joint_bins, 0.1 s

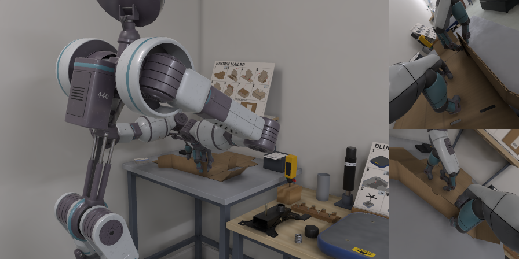R joints 77 11 -93 94 23 -76 80, 630 209 38, 4 -1 -100, 98 22 3, 8, tips 22 47 149, 30 74 152, 6 78 152. L joints 47 37 -23 72 80 -80 -81, 722 342 13, 11 -1 -99, -11 99 -3, 36, tips 22 -20 142, 22 -98 144, 8 -55 93. Torso joints 531. Base. Camera -731 -1122 637, 69 70 -21, 71 -70 0

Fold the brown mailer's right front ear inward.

131 129 130 132 132 125 126 0 127 127 129 128 128 129 128 127 128 128 128 128 128 128 128 128 46 128 128 128 128 128 128 128 128 128 128 128 128 128
